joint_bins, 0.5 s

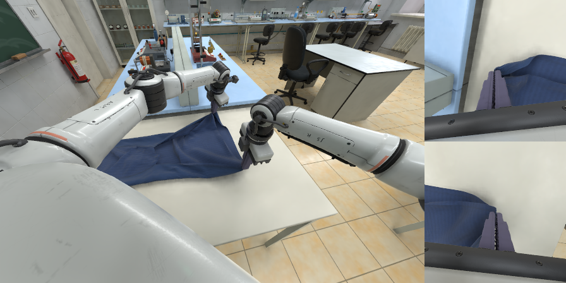R joints 86 -3 -92 74 -97 82 123, 465 100 892, 8 7 -99, -72 -69 -10, 3. L joints 85 26 -91 38 -111 71 -7, 708 388 897, 29 28 -91, -34 -86 -37, 2. Torso joints 367. Base. Head 32 46. Camera 138 43 1337, 59 37 -72, 53 -85 0

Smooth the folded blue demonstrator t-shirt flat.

127 130 129 123 123 119 122 5 127 123 132 130 126 134 195 5 128 128 128 128 128 128
